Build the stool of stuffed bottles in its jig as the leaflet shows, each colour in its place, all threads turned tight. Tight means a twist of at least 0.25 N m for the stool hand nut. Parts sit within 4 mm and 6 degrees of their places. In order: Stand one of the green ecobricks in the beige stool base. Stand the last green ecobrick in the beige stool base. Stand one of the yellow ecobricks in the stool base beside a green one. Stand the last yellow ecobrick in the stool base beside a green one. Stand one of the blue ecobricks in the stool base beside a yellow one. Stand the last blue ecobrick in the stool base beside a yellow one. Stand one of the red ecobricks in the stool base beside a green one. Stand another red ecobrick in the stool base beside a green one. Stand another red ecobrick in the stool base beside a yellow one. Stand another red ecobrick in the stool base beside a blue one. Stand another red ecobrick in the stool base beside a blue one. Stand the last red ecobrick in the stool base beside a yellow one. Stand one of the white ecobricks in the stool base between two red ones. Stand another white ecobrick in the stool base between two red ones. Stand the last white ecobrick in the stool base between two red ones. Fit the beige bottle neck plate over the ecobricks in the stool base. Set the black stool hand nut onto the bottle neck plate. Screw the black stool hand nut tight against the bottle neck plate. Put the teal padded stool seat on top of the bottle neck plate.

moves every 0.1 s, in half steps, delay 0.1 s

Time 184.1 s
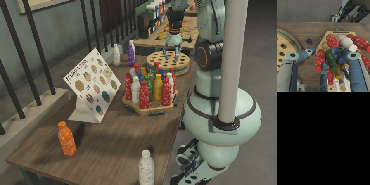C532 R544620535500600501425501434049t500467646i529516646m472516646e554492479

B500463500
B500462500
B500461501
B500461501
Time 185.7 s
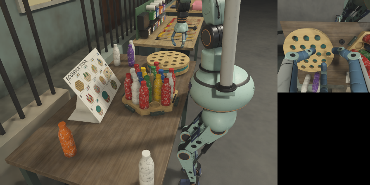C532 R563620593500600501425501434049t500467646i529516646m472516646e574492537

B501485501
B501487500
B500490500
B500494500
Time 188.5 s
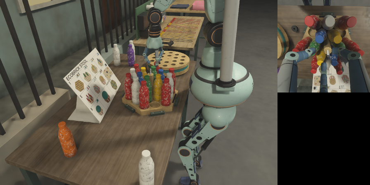C532 R515619516501600502425502434049t500467646i529516646m472516646e568488517

R485504389
R487506390
R487506389
R487506390
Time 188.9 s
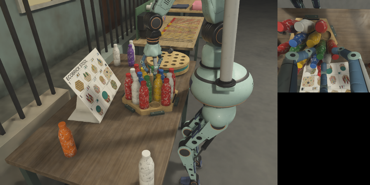C532 R512620492500600501425501434049t500467646i529516646m472516646e563490510

R487506389
R487506389
R487506389
R487506390
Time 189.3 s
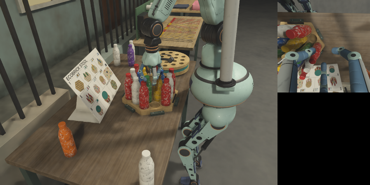C532 R509621468500600501425501434049t500467646i529516646m472516646e557494500

R487506390
R487506390
R487506390
R488506391
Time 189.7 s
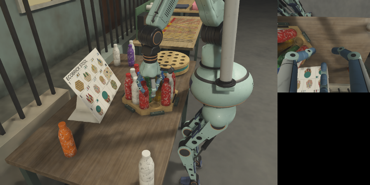C532 R507622444500600501425501434049t500467646i529516646m472516646e551499487

R488506391
R488506391
R488508391
R488508391
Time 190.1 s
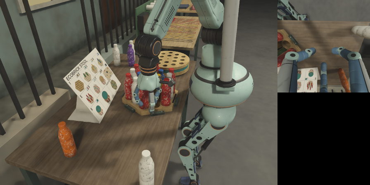C532 R504623420500600501425501434049t500467646i529516646m472516646e547508473

R488506391
R487506393
R487506393
R489506394
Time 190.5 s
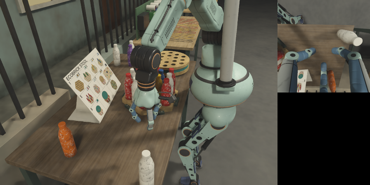C532 R502624396501600501425501434049t500467646i529516646m472516646e544521458

R491506399
R490504413
R492502434
R493502458
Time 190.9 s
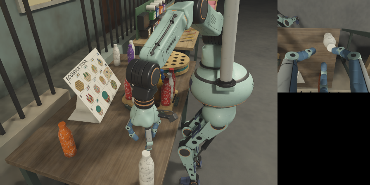C532 R500625375501600501425501433049t500467646i529516646m472516646e543539445

R497500480
R498500495
hold
hold
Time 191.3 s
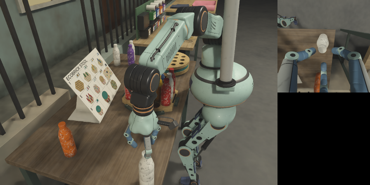C532 R499625369501600501425501433049t500467646i529516646m472516646e543546441

hold
R504514502
R506530506499500502500t500505500i496498500m504498500
R506538506
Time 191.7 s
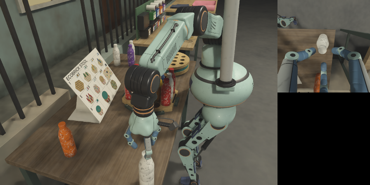C532 R499628369500600500425500433049t500467646i529516646m472516646e543546441

R504536505i495497500m504498500
R502532501t500505500i496498500m504498500
R500524500t500505500i496498500m504498500
R500514500i496498500m504498500
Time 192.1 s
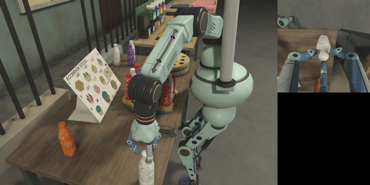C532 R500635370500600500425500433038t500474646i524514646m477514646e543547441

Rt500503499i495497498m505497498
Rt500501500i498499500m502499500
Rt500505499i494497498m506496498
Rt500510496i489494495m511493495
Rt500516493i482489490m518489490
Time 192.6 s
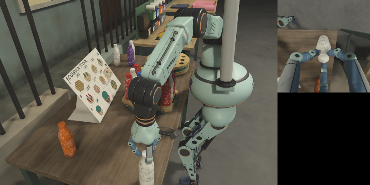C532 R500636370500600500425500433028t500477646i519511646m481511646e543547441

Rt500516492i481489489m519489489
Rt500515493i482489490
Rm517490490
hold
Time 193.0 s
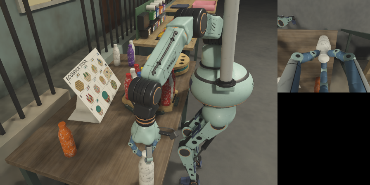C532 R500636370500600500425500433024t500480645i517510645m483510645e543547441

hold
R501472503
R502444508
R503420520
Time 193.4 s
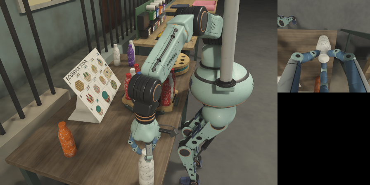C532 R500632370499600500425499433024t500480645i517510645m483510645e543546441

R502404535
R499408556
R498420576
R494438590
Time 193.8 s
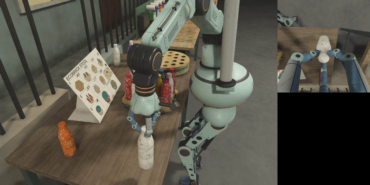C532 R500613380499600499425499433024t500480645i517510645m483510645e545530449

R493452601
R494462604
R493462605
R493464605
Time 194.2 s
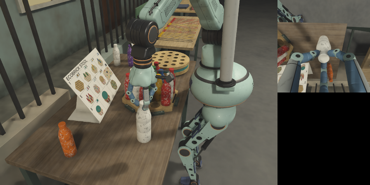C532 R499603402499600499425499433024t500480645i517510645m483510645e547512465

R493464605
R492464607
R493464605
R496466605
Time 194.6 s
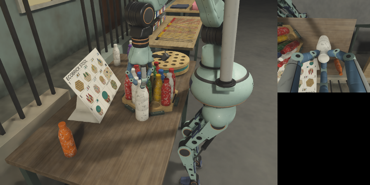C532 R498595425499600499425499433024t500480645i517510645m483510645e552501482

R497466606
R502468606
R508472607
R517476607
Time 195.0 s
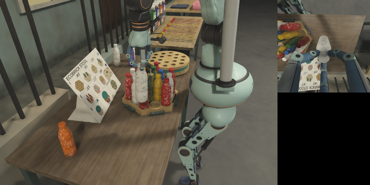C532 R498588449499600499425499433024t500480645i517510645m483510645e559493497

R526478607503502499500
R534482605
R539486601
R544490592
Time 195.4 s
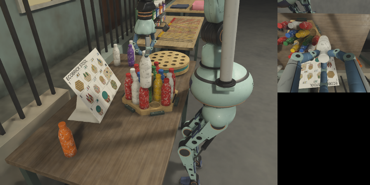C532 R504584472499600499425499434024t500480645i517510645m483510645e572488509

R542494577
R534496559
R522498539
R511498517
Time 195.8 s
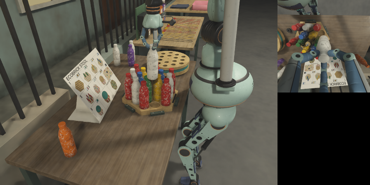C532 R512583488499600499425499434024t500480645i517510645m483510645e585485517

R503498504501500498500
hold
hold
R500500500
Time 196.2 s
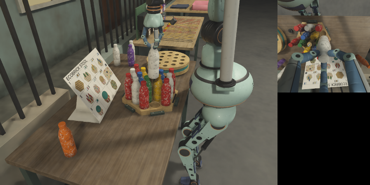C532 R513583489500600500425500434024t500480645i517510645m483510645e587485517

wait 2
R503520504
R506544506i483488490m517490491
R506564506
R507580504
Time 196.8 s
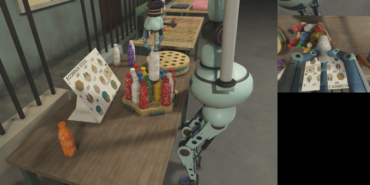C532 R514588489500600500425500434024t500480645i517510645m483510645e585485517

R505590503
R504594502
R502596501
R500592500
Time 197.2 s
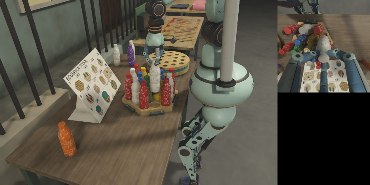C532 R515608490500600500425500434024t500480645i518510645m484510645e574487513

R500580500
R501566498
R500550500
R502540501500498500500
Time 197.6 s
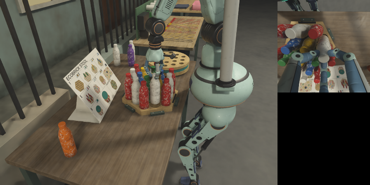C532 R515626490500600500425500434024t500480645i518510645m484510645e559492508

R502532501
R502526501
R500514500
hold
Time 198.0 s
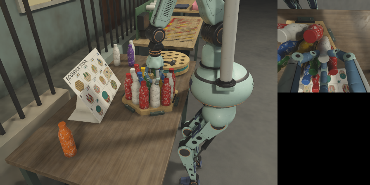C532 R515634490500600500425500434024t500480645i518510645m484510645e552495506

hold
R500500500
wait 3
Rt500513494i485491492m513491492
Rt500506498i493496497m506496497
Rt500499500i501500500m499500500
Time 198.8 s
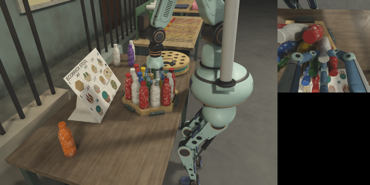C532 R515634490500600500425500434024t500480645i518510645m484510645e552495506

Rt500497500i502501500m498501500
Rt500497500i503501500m498501500
hold
hold
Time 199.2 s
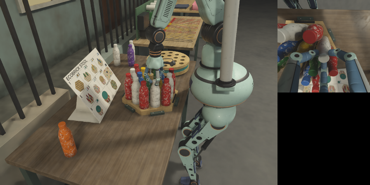C532 R515634490500600500425500434029t500476646i520511645m481511645e552495506

Ri499500500
Ri499500500
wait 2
R500482500t500493500i506504500m493504500
R500462500t500492500i507504501m492504501
R500450500i507504501m492504501
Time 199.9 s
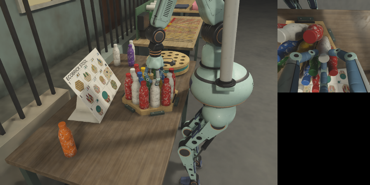C532 R515633490500600500425500434032t500475646i521512645m480512645e553494507

R500450500t500496501
R500458500i503502501
R500472500
R498484499
